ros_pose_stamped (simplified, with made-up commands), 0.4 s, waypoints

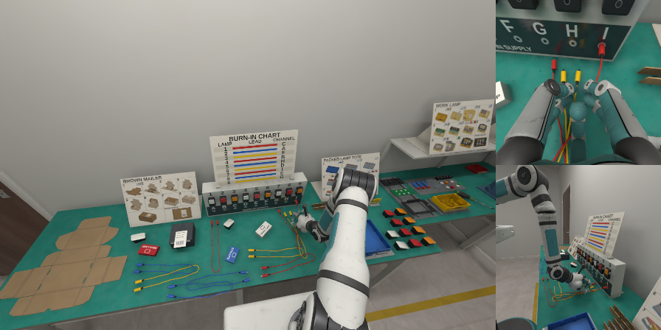R 617 -219 60, 79 9 -61, -43 -64 -64, 20, tips 0 -16 147, 15 -5 147, 9 13 146, 13 -17 93, -16 -5 147. Base. Camera 26 171 1010, 76 -12 -64, -16 -99 0
pose: {position: {x: 0.6170, y: -0.2189, z: 0.0603}, orientation: {x: -0.821, y: 0.363, z: -0.380, w: 0.221}}
gripper: {position: 0.0201}
thumb: {thumb_x: 0.0000, thumb_y: -0.0164, thumb_z: 0.1465}
index: {index_x: 0.0153, index_y: -0.0051, index_z: 0.1466}
middle: {middle_x: 0.0094, middle_y: 0.0134, middle_z: 0.1464}
ring: {ring_x: 0.0126, ring_y: -0.0173, ring_z: 0.0934}
little: {little_x: -0.0160, little_y: -0.0055, little_z: 0.1469}
base: {forward: 0.0000, left: 0.0000, turn_left: 0.000}

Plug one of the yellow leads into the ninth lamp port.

pose: {position: {x: 0.6591, y: -0.2100, z: 0.0249}, orientation: {x: -0.809, y: 0.390, z: -0.387, w: 0.208}}
gripper: {position: 0.0194}
thumb: {thumb_x: 0.0000, thumb_y: -0.0164, thumb_z: 0.1462}
index: {index_x: 0.0156, index_y: -0.0052, index_z: 0.1459}
middle: {middle_x: 0.0092, middle_y: 0.0134, middle_z: 0.1464}
ring: {ring_x: 0.0127, ring_y: -0.0174, ring_z: 0.0934}
little: {little_x: -0.0158, little_y: -0.0055, little_z: 0.1469}
base: {forward: 0.0003, left: -0.0005, turn_left: -0.001}
